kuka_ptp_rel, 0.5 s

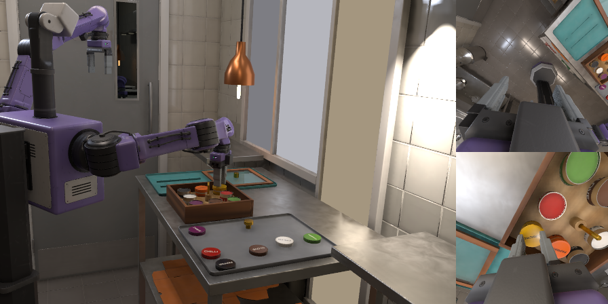R joints 101 31 70 64 75 99 -99, 630 -230 74, 0 0 -100, -99 -17 0, 32. L joints 160 5 -4 50 52 -141 48, 499 309 472, 0 0 -100, 0 -100 0, 94. Torso joints 764. Base. Camera -670 -1158 561, 80 55 -22, 57 -82 4

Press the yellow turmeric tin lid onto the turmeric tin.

R: PTP_REL {A1 -2.12, A2 -0.54, A3 0.01, A4 -1.11, A5 0.14, A6 -1.95, A7 0.42}
L: PTP_REL {A1 -1.12, A2 -0.03, A3 0.19, A4 -1.39, A5 0.70, A6 -0.92, A7 0.82}
